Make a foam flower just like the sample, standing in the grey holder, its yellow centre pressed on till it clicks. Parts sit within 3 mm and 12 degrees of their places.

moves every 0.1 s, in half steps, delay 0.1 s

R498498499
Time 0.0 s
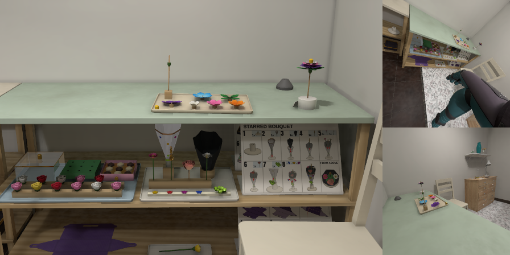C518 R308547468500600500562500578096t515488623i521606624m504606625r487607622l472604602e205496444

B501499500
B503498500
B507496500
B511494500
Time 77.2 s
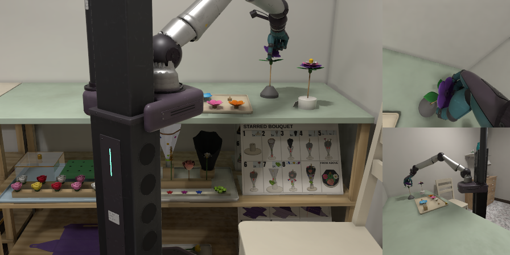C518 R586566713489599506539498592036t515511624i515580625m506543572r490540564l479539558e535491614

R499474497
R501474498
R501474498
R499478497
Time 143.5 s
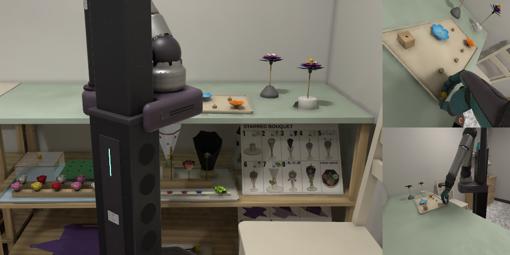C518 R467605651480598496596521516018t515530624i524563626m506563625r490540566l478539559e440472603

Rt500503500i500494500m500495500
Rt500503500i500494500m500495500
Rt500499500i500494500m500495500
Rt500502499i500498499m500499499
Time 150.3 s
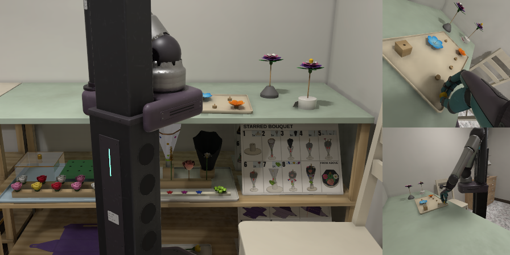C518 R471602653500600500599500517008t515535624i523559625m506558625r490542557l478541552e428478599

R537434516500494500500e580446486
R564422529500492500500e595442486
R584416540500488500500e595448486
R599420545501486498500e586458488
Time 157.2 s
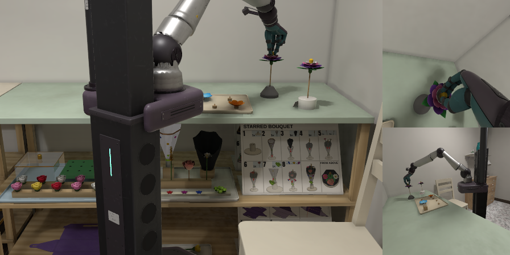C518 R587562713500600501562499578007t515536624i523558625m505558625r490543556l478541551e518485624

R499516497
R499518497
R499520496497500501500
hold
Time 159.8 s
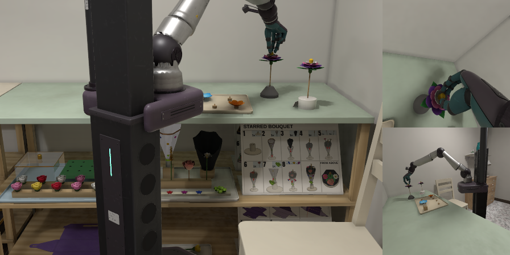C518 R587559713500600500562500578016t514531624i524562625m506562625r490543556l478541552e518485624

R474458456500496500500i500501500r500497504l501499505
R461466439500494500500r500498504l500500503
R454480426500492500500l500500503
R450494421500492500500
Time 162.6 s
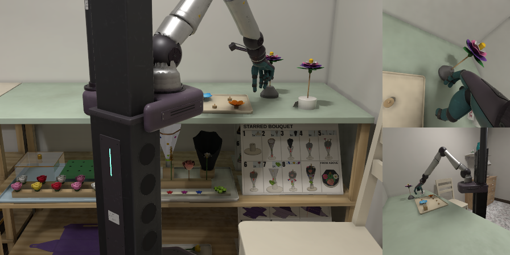C518 R571596689500600500555501584063t515508624i524585625m506586625r490540566l478539559e522480614

R512536516
R510530514
R510528514
R508524513
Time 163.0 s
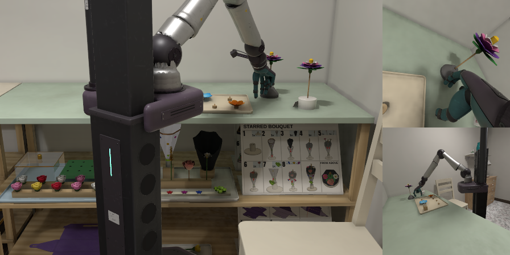C518 R573603692500600500555501584063t515508624i524585625m506586625r490540566l478539559e526486618

R507520511
R504512506
hold
hold
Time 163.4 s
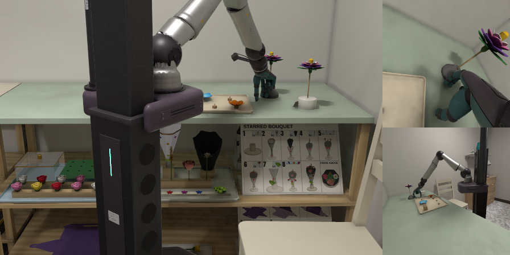C518 R574606694500600500555501584063t515508624i524585625m506586625r490540566l478539559e527489620

hold
R501498503
R504498506
R506498508
R508498509
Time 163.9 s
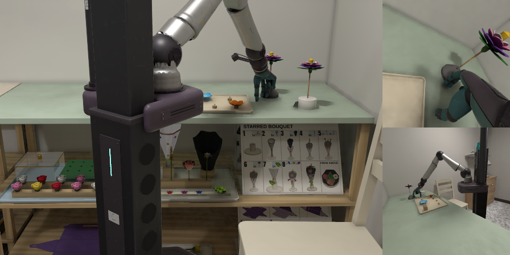C518 R575606695500600500555500584062t515508624i524585625m506585625r490540566l478539559e528490621

R507498511
R508498513
R512500516m500506501
R514500521m500509501
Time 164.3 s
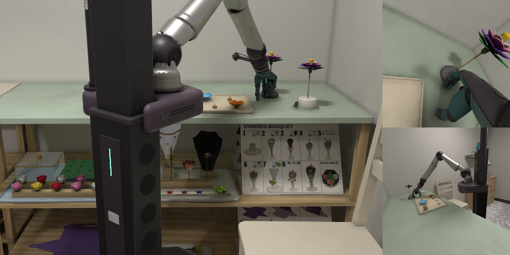C518 R576606696500600500555500584058t515508624i524584625m506578624r490540566l478539559e528491622

R517502526i500503500m500512501
R518502529m500514501
R518502529m500513501
R518500529m500513501
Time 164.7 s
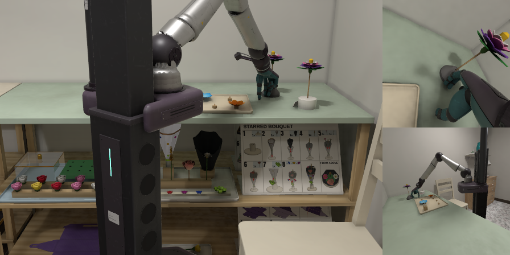C518 R578606700500600500555500584060t515508624i524585625m506580625r490540566l478539559e528493624

R515500524m501513500
R511500518
R505500512m501511500
Ri500499500
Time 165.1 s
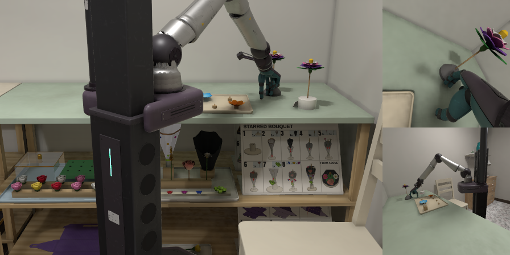C518 R581606704500600500555500583063t515508624i524586625m506587626r490540566l478539559e528496626

R501500504500498500500
R499500502
Rm501508499
hold
R498500506500502500500m502507499
R495500509500506500500
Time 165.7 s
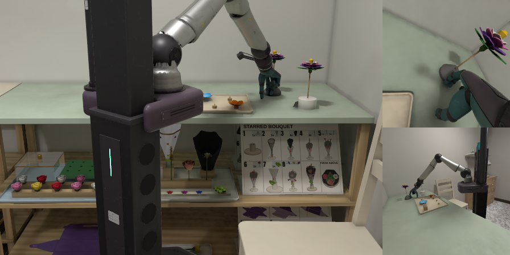C518 R581606704500600500555500584063t515508624i524585625m506586625r490540566l478539559e529497626

R491500514500512500500m502508500
R487500521499516502500
R483500526499520502500m502509501
R481500532499524502500
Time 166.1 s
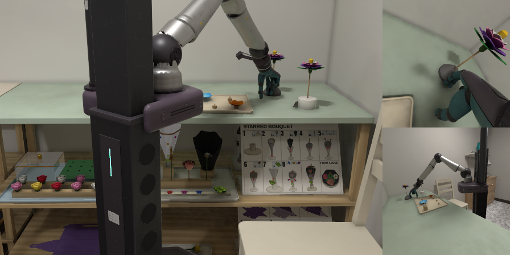C518 R581606705500600500560499580062t515508624i524585625m506585625r490540566l478539559e525497630

R481502534498524499500i500501500
R481502534498526499500
R481504534497524501500
R482504536499526502500
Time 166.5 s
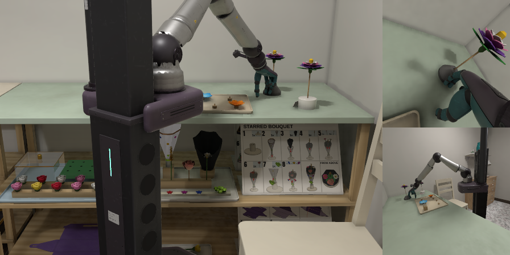C518 R579606710501600501571499570062t515508624i523584625m505585626r490540566l478539559e513499638

R485504535499524502500i500502500
R484504537499524502500m504509500
R489504534497520501500
R496504530497514501500
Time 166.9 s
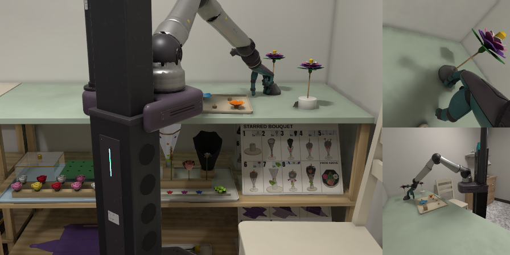C518 R576605714501600501582499558063t515508624i523585625m505585626r490540566l478539559e502504646

R506504527m505509500
R513506525i501500500
R515506524i500501500
R518506523
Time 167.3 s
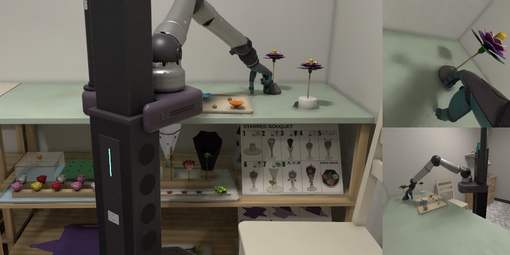C518 R577605718501600500586499551061t515508624i524584625m506584626r490540566l478539559e498509650

R516506522i500502500m504512500
R515506518i500503500m504513500
R512508514
Rm503514500
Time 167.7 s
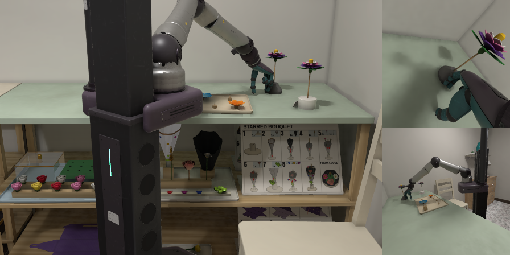C518 R579605721502600500586498552060t515508624i523584625m507582625r490540566l478539559e500512650

Ri501504500m502515500
hold
Rm501514499
Rm500513499
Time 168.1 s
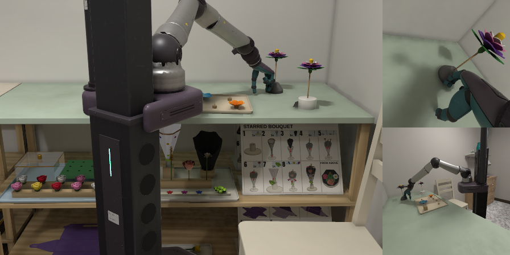C518 R580605723502600500585498552063t515508624i524586625m508586625r490540566l478539559e501513651

hold
Rm500512500
Rm500511500
hold
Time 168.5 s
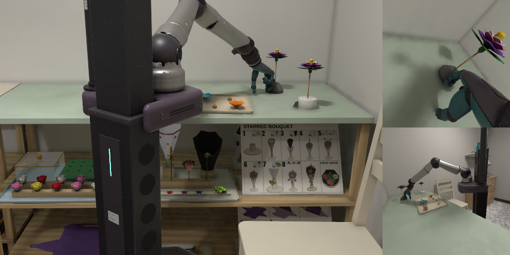C518 R579605723502600500585498552064t515508624i524587625m507586625r490540566l478539559e501513651

Ri500500501
R506504502m500511501
R511504506m499510501
R515504511
R522504518i500501499
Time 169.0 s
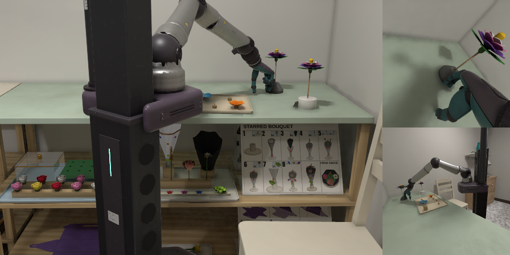C518 R580605723502600500585498553062t515508624i524585626m506585626r490540566l478539559e501513651

R524504523
R527506528i500503499
R528506530m502513500
R529508533i500505500
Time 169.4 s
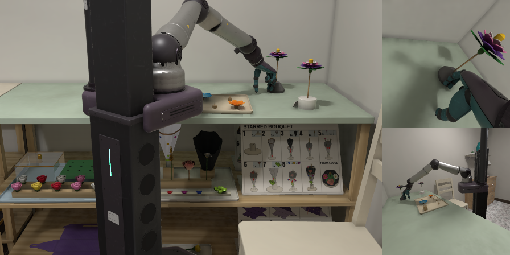C518 R582605726502600500585499552060t515508624i524583625m504583626r490540566l478539559e504517651

R529508533m503515499
R530508531i500507500m503516499
R528508530m504517499
R528508530i500509500m504518500
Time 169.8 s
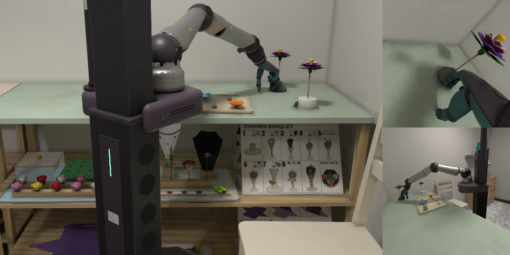C518 R587605731502600500586499552058t515508624i523581625m504581625r490540566l478539559e509524651

R523508526i501509500m505518500
R516506516m504510500
Rm504509500
R506506502i500503500m503508500
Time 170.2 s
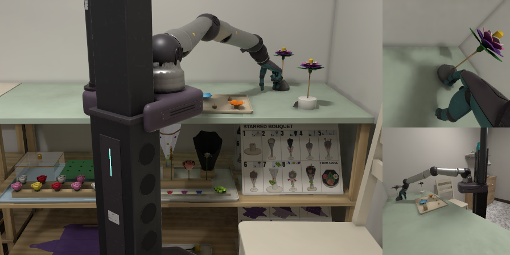C518 R590605735501600500585499552066t515508624i524587625m507591625r490540566l478539559e514532651

Ri500503500m502507500
Rm502506500
hold
Ri500503500m502506501
R499504497m502505501
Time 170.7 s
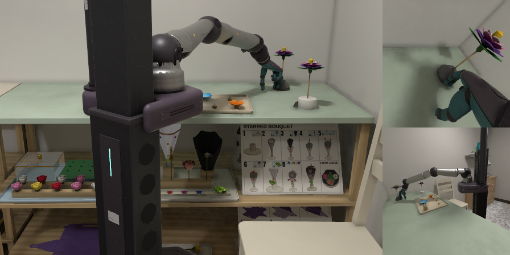C518 R591605736501600500585499552065t515508624i524586626m507589625r490540566l478539559e516534650

R493502489m501504501
R483498480
R473486466i500503499m501503500
R464466455499496502500i500499499m500499500
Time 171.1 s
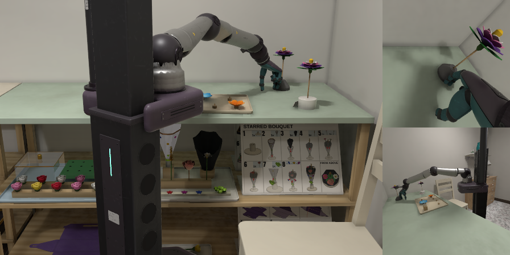C518 R590605735501600500585499553067t515508624i524589626m508592626r490540566l478539559e514531651

R458442447499492502500i500497500m499495499
R457424446499488502500m498494499e453386476
R461408452500486500500
R469396460500486500500
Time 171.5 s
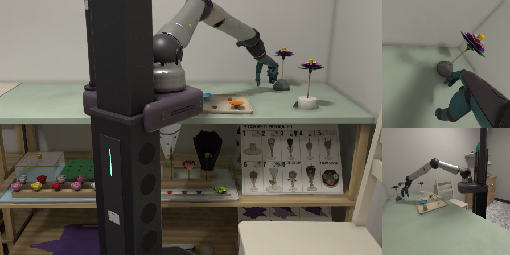C518 R583596727500600500583500556064t515508624i524586625m507587625r490540566l478539559e506514649

R478390470500484500500
R486386479499484502500
R494386487499484502500
R499388496499486502500
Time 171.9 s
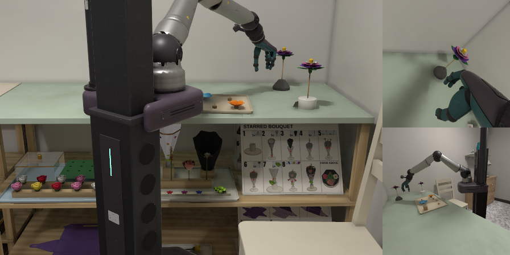C518 R579578722500600500577500563063t515508624i524586625m506586625r490540566l478539559e502498642

R504398501500488500500
R505412504500490500500
R506434502
R506454502
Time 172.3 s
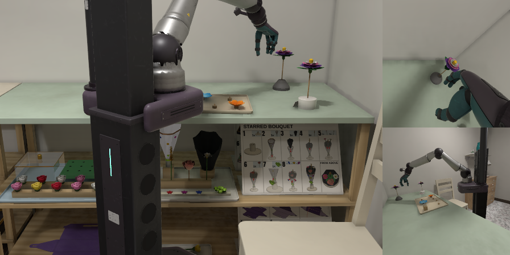C518 R580562723500600500573500569063t515508624i524586625m506586625r490540566l478539559e504491637

R504474501
hold
hold
hold
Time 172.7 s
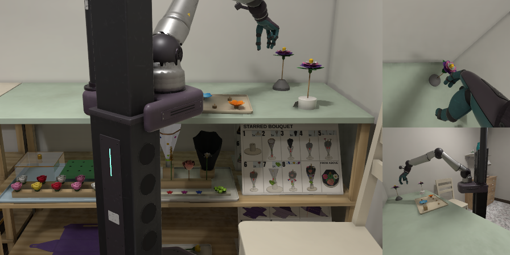C518 R580558723500600500572500569063t515508624i524586625m506586625r490540566l478539559e505490636

hold
hold
hold
hold
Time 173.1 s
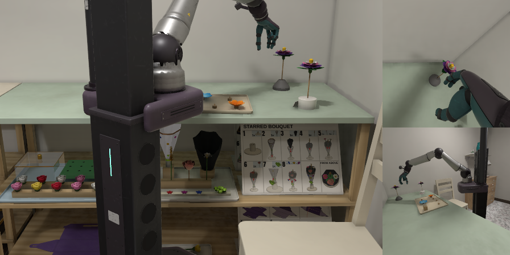C518 R580558723500600500572500569063t515508624i524586625m506586625r490540566l478539559e505490636

hold
hold
hold
hold
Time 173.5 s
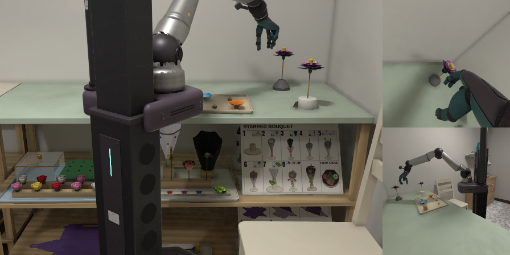C518 R580558723500600500572500569063t515508624i524586625m506586625r490540566l478539559e505490636

done
